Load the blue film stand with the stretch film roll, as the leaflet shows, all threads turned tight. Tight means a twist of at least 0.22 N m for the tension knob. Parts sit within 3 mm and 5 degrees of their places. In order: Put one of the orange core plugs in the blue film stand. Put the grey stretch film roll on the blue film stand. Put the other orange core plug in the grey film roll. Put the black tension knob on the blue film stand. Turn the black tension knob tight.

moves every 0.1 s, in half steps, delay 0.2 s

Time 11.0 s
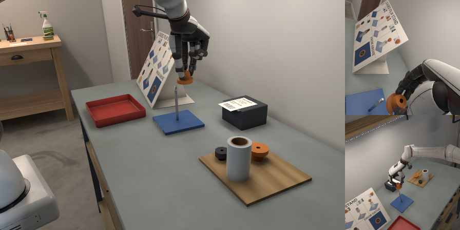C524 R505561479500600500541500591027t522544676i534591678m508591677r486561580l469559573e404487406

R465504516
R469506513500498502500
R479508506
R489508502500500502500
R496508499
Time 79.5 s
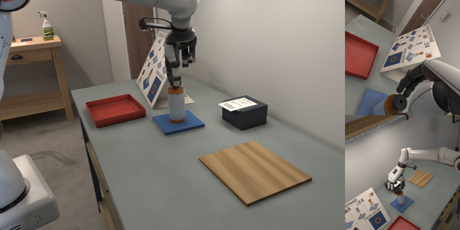C524 R498569482502600500475500597046t521533676i534600678m509600678r486558594l470555584e417494411

R500500500499422504500t500505500i500494500m500494500
R500500498499428504500t500510500i500494500m500495500
R500500500497444504500i500494500m500495500
Rt500503500i500494500m500495500
R496500499497500504500t500501499i499497499m500498499
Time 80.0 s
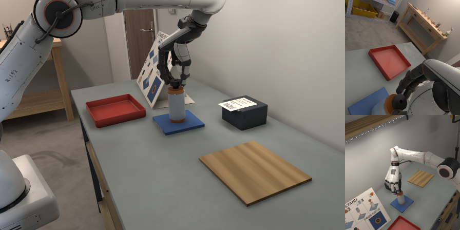C524 R499568482501600502419500559034t521540676i534595678m509595678r486558594l470555584e436510422

R496500499497510504500t501512497i499492498m500494498r500500497l500501498
R498500498498524502500t503524493i498489496m500491496r500500496l501500496
R498500498500548500500t504527492i498488496m500490496r500500496l501501496
R496498497500568500500t504525492r500500496l501501496
R496496497500576500500t504525493i498487497m499490497r500500496l501501496
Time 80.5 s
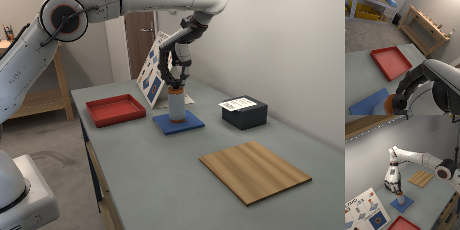C524 R499569483500600499431500572029t520541676i534592678m509591677r486557590l470556581e433506419

R496496497502580498500r499500496
R496496497503582496500r499501496l500501497
R496496497503582496500t504523494m500491497r500501496l500501497
R496498497501580496500t503521494i499489497m500492497r500501496l500501497
R496498497501576496500t503518495i499490497m500494498r500501496l500501497
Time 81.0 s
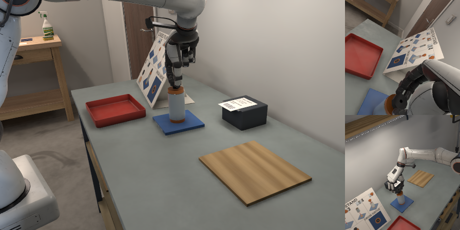C524 R499569482498600499498501600029t520541676i533592678m508591677r486558584l470558576e413491409

R496496499501568496500t503516496i499491498
R494496497501562496500m500495498r499502498l500501498
R496498499499556496500t503515496i499492498
R496498499499552496500t503514496r499502499
R496498499498550498500
